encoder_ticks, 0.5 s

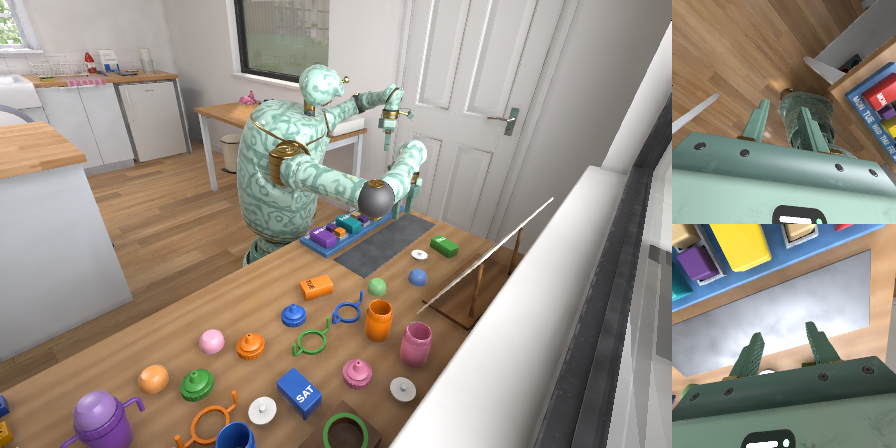R joints 105 37 -83 112 -128 119 76, 488 -137 879, 0 0 -100, 66 75 0, 57. L joints 123 63 -82 124 158 -132 110, 428 273 983, 1 0 -100, -3 -100 0, 39. Torso joints 180. Base. Camera 369 -1135 1411, -9 85 -51, 99 13 4
3246,2470,1105,3324,589,3397,2916,57,3446,2766,1120,3454,3842,542,3301,39,180,0,0,2048

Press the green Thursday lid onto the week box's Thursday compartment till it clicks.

3269,2469,1064,3048,595,3358,2730,57,3446,2766,1120,3454,3842,542,3301,39,180,0,0,2048
